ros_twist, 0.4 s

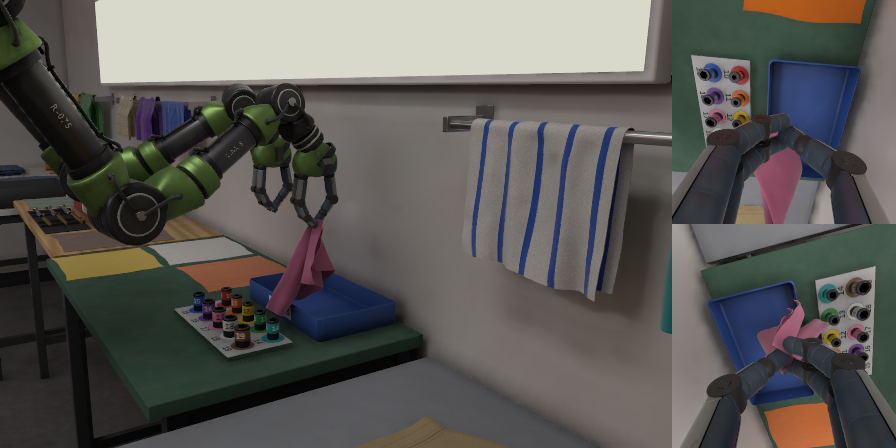R 645 -159 234, 1 0 -100, -99 12 -1, 0, tips 0 -3 146, 12 8 147, -12 6 147. L 644 28 232, 0 0 -100, 100 0 0, 0, tips 0 3 143, 12 -3 145, -12 -2 146. Base. Camera 28 -1208 487, 52 83 -21, 85 -53 0

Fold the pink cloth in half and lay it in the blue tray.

right_twist: {linear: {x: 0.000, y: -0.004, z: -0.001}, angular: {x: 0.00, y: 0.00, z: 0.00}}
right_gripper: {position: 0.000}
right_thumb: {thumb_x: 0.000, thumb_y: 0.000, thumb_z: 0.000}
right_index: {index_x: 0.000, index_y: 0.000, index_z: 0.000}
right_middle: {middle_x: 0.000, middle_y: 0.000, middle_z: 0.000}
left_twist: {linear: {x: 0.000, y: -0.004, z: 0.000}, angular: {x: 0.00, y: 0.00, z: 0.00}}
left_gripper: {position: 0.000}
left_thumb: {thumb_x: 0.000, thumb_y: 0.036, thumb_z: 0.021}
left_index: {index_x: 0.000, index_y: -0.029, index_z: 0.016}
left_middle: {middle_x: 0.000, middle_y: -0.030, middle_z: 0.017}
cmd_vel: {linear: {x: 0.000, y: -0.001}, angular: {z: -0.001}}
